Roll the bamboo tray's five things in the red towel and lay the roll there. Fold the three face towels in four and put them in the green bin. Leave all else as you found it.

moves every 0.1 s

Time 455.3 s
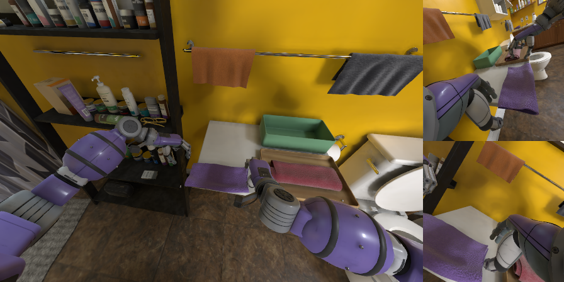C545 R532617323497592538514463592044t515517624i524576625m506577625r490540566e598580247 L465617342524596488412516455043t515482624i523424625m506424626r490460566e402580272 E509545

R493504485509500498500e497509491 L502500495507515497500
R493505484509500497500 L502500496507515497500
R493506485509501497500 L502501496507514496500
R492507484508501498500 L502502496507513494500
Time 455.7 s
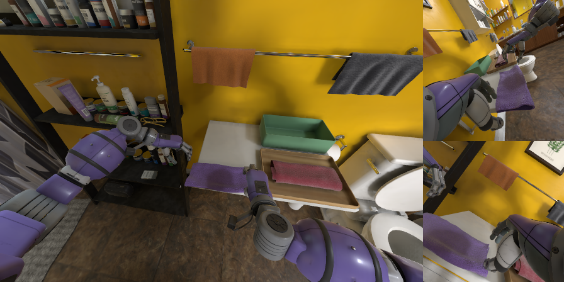C545 R529618316501586551513449585044t515517624i524576625m506577625r490540566e597584243 L466617340527596494405525479043t515482624i523424625m506424626r490460566e404581273 E509545

R492508485508501498500 L503505495506512491500
R492508486507501497500 L503507496505511489500
R492510486507501497500 L504510496504510487500
R492511486506501497500 L505511496503509486500
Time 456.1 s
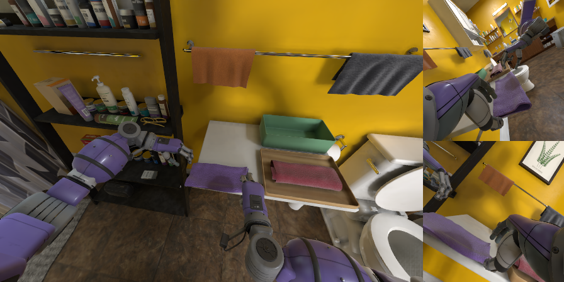C545 R526622310504580560512439579044t515517624i524576625m506577625r490540566e593590238 L468619338541591497409541498043t515482624i523424625m506424626r490460566e408584273 E509545

R492512486506501497500e489510495 L506511497501508486500
R492511487506502497500 L506512497501508486500
R493510489505502497500 L505510498501507487500
R494508491504501498500 L504508498500506489500
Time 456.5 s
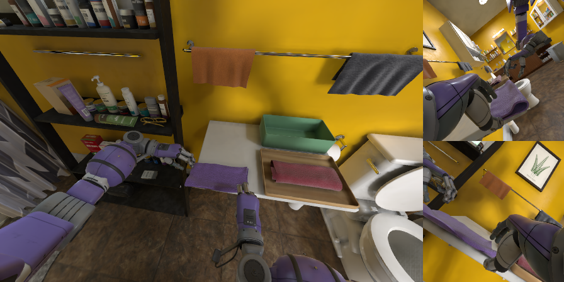C545 R523625305509574566511433574044t515517624i524576625m506577625r490540566e588594236 L471623337556582493418557508043t515482624i523424625m506424626r490460566e415587275 E509545

R496506493 L503505498500504493500
R498504496501500499500 L502504499500502496500
R499502498
L501501500
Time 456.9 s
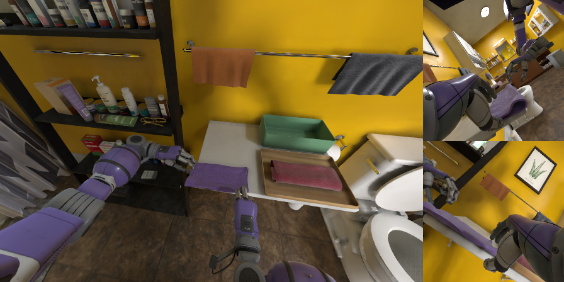C545 R522628303510572568510431571044t515517624i524576625m506577625r490540566e587595234 L472625336564576491424565512043t515482624i523424625m506424626r490460566e419587278 E509545

hold
hold
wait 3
R501500500
hold
